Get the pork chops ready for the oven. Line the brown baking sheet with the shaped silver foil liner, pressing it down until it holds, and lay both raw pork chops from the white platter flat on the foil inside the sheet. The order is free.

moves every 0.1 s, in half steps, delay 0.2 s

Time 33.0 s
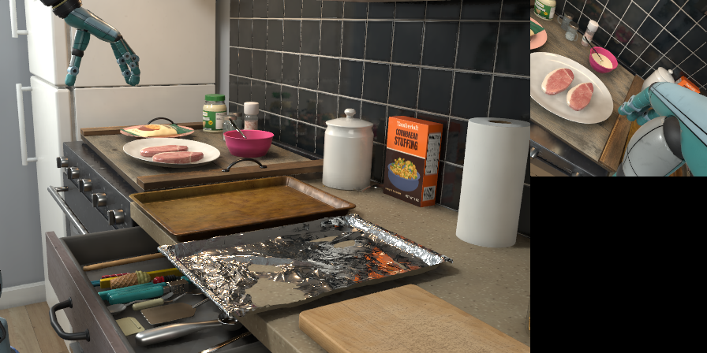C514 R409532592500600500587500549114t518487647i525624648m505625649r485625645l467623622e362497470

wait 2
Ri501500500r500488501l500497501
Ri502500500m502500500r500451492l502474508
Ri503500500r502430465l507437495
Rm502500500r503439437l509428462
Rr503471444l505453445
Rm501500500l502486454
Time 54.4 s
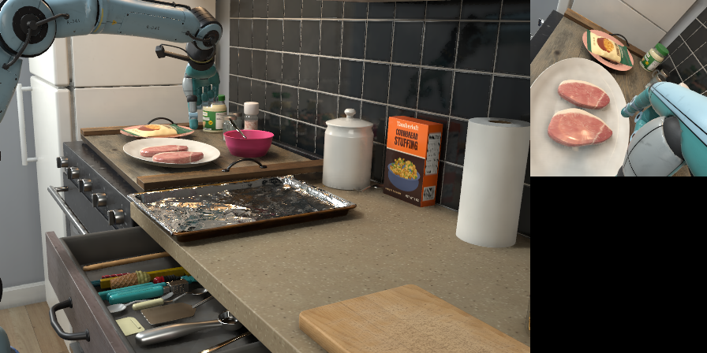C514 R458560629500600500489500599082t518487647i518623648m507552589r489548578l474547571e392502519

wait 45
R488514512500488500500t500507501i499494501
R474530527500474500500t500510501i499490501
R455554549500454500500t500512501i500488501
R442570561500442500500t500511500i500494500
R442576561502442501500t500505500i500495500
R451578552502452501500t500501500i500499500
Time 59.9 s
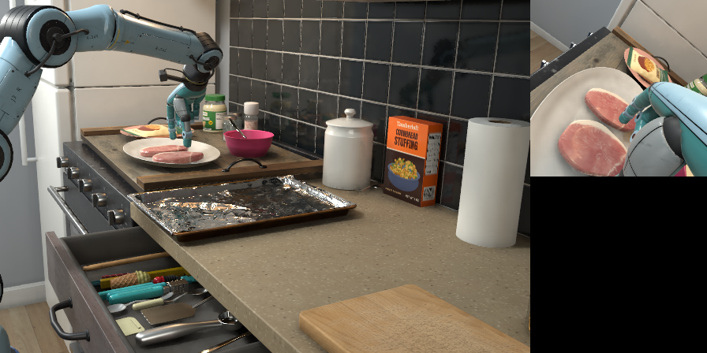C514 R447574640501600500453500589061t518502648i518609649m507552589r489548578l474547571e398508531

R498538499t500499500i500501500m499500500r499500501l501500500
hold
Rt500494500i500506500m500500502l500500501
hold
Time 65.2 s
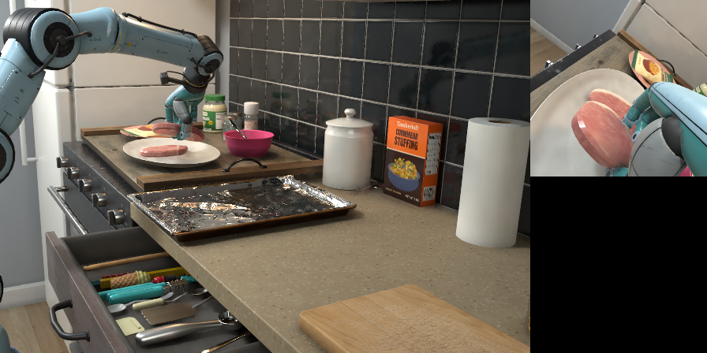C514 R446576642500600500449500586007t520537629i521573632m507552585r488548577l475547569e398508532

R499500502
hold
hold
R515490483
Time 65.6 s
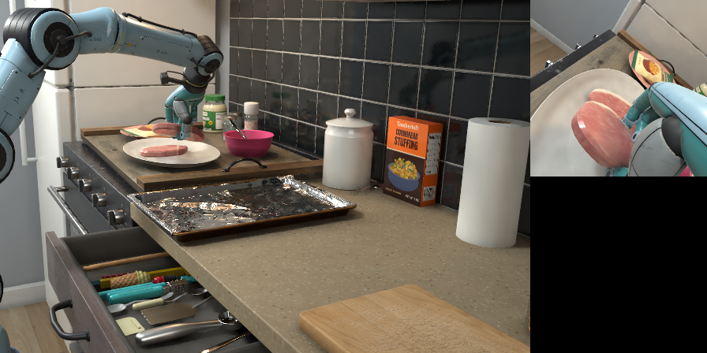C514 R446576642500600500449500586007t520537629i521573632m507552585r488548577l475547569e398508532

R533480462
R558466432
R578458413
R593460396
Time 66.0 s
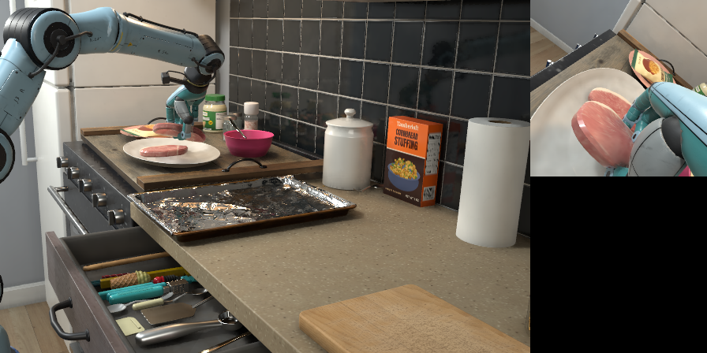C514 R446575641500600500449500586007t520537629i521573632m507552585r488548577l475547569e399508532

R603468385
R607482380
R611490377497502501500
R611496377
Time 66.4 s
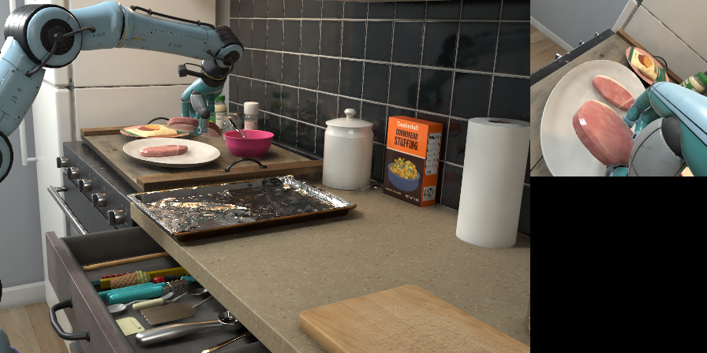C514 R461569625500600501449500586007t520537629i521573632m507552585r488548577l475547569e402507526

R611498376
R611500376498502499500
R611502376
R611500376
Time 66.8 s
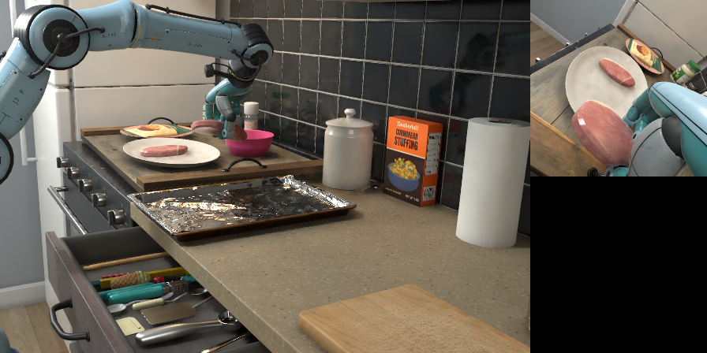C514 R478568606500600500450499587007t520537629i521573632m507552585r488548577l475547569e408507520

R611502377
R610510379
R605522384498502499500
R587548404
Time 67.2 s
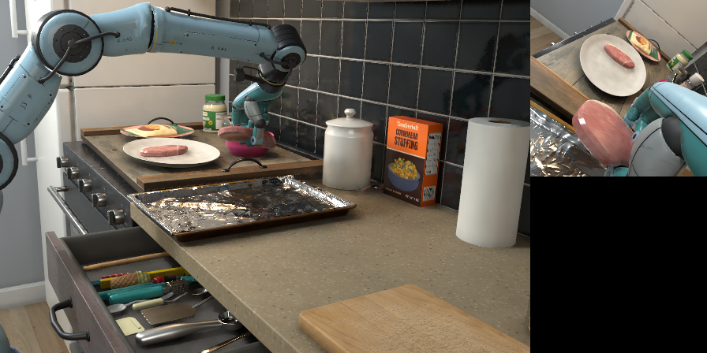C514 R495568587500600501451499587007t520537629i521573632m507552585r488548577l475547569e416509516

R564574429
R537596458
R519608478
R506600492
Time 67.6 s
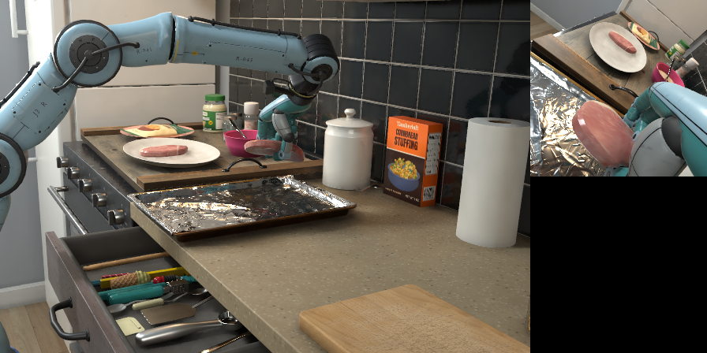C514 R510573571500600501451499587007t520537629i521573632m507552585r488548577l475547569e426513512

R501584498
R500566500e510502502
R500554500
R500536500t500499500i500500498m500500502l500500501
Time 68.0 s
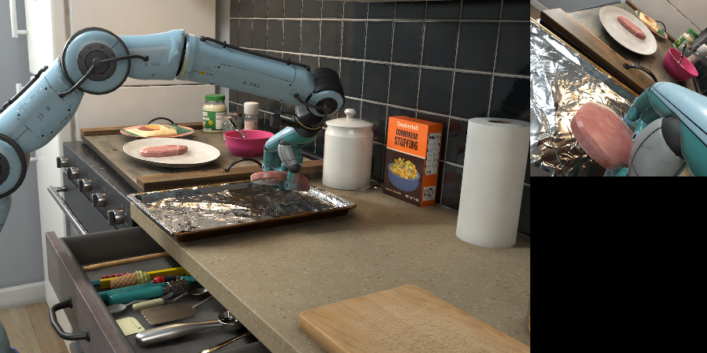C514 R512589568500600500451500587007t520537629i521573632m507552585r488548577l475547569e429516511

R501520498t500503499i500499498r500500501
R501502498t500499499i500503497m500500503
R502492496t500503498i500499497r500500501l500500501
R503482495t500499498i500502497m500500503
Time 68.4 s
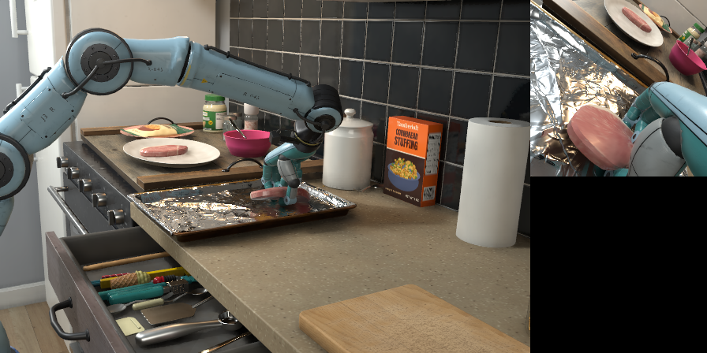C514 R512596568500600500451500587010t520535629i521575632m508552586r488548577l475547570e430516512

R503474493i500499498
R505474489t500496499i500502498m500501503
R506478487i500500498
R505486489t500494499i500503497
